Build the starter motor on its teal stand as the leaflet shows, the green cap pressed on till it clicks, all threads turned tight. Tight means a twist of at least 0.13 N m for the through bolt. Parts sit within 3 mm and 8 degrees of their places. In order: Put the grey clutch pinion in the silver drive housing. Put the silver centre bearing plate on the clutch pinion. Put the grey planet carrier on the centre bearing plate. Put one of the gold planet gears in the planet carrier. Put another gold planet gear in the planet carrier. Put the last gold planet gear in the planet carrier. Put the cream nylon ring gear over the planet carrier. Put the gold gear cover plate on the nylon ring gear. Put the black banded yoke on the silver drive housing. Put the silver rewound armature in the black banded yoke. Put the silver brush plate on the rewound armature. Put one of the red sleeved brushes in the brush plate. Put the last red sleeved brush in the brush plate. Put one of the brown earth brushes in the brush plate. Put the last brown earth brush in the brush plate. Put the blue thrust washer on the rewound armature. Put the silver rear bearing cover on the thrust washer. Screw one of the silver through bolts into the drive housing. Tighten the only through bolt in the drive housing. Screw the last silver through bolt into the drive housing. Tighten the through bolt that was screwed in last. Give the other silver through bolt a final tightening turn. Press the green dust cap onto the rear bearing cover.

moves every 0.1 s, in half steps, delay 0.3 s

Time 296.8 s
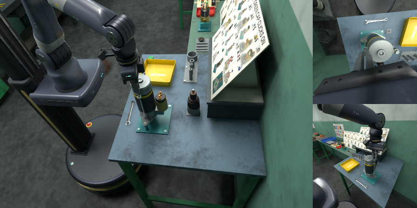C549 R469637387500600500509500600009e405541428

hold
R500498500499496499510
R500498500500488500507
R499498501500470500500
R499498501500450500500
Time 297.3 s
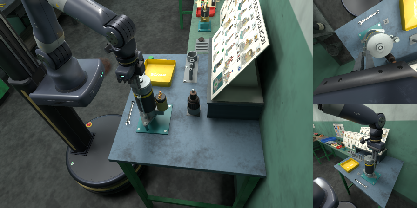C549 R469637387499600500536500593009e405541428

R497498500500424500500
R499500499503404500500
R499500499503392500500
R500500500501390501500
R499500501500390500500
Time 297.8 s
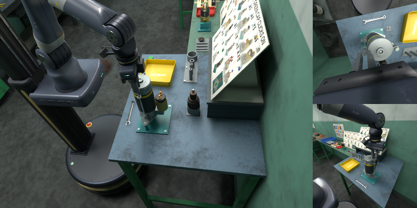C549 R470637387500600499498501600016e405541428

R499500501500392500500
R497498500501392501500
R500500500501390501500
R500500500501392501500
R497500500500390500500
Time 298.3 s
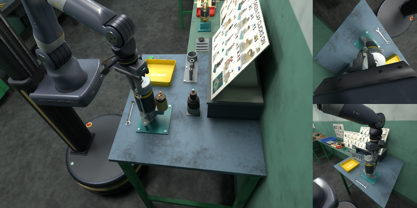C549 R470637387500600500414500551016e405541428

R497498500501390499500
R499498499501392501500
R500500500501392501500
R500500500501392501500
R497500500500392500500
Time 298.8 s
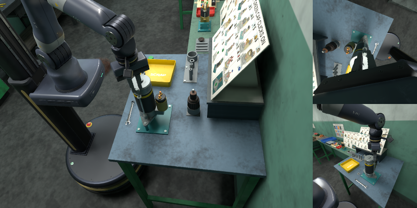C549 R469637387500600500412500452016e405541428

R499500501500390500500
R499500501501390501500
R500498500501390501500
R499498499501392501500
R499500499500392500500
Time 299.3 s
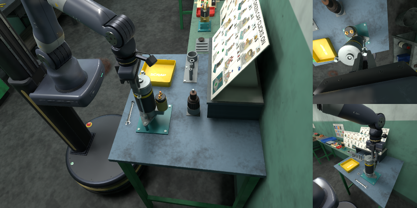C549 R469637387500600500496500400016e405541428

R499500499500392500500
R499500501501394501500
R499500501501422501500
R500500500500450500500
R499498499501462499500
